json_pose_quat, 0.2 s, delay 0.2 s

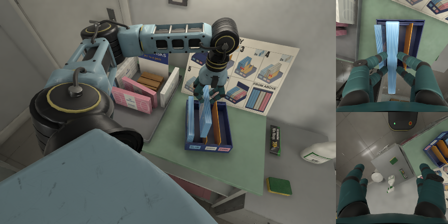R 440 -165 406, 0 0 -100, 0 100 0, 112, tips 19 -66 131, 19 66 131, -19 66 131, -19 -66 131. L 444 271 200, 0 0 -100, 73 -68 0, 17, tips 19 17 131, 19 -16 131, -19 -16 131, -19 17 130. Base. Head 51 54. Camera 99 58 641, 36 45 -81, 78 -62 0
{"right": {"position": [0.440, -0.165, 0.406], "rotation": [0.000, 0.000, 1.000, 0.000], "gripper": 0.112, "thumb": [0.019, -0.066, 0.131], "index": [0.019, 0.066, 0.131], "middle": [-0.019, 0.066, 0.131], "ring": [-0.019, -0.066, 0.131]}, "left": {"position": [0.444, 0.271, 0.200], "rotation": [0.000, 0.917, 0.398, -0.001], "gripper": 0.017, "thumb": [0.019, 0.017, 0.131], "index": [0.019, -0.016, 0.131], "middle": [-0.019, -0.016, 0.131], "ring": [-0.019, 0.017, 0.130]}, "base": [0.000, 0.000, 0.000], "head": [0.898, 0.951]}

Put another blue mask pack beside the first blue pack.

{"left": {"position": [0.443, 0.270, 0.163], "rotation": [0.000, 0.917, 0.399, -0.002], "gripper": 0.002, "thumb": [0.019, 0.006, 0.127], "index": [0.019, 0.001, 0.124], "middle": [-0.019, -0.001, 0.124], "ring": [-0.019, 0.002, 0.125]}}
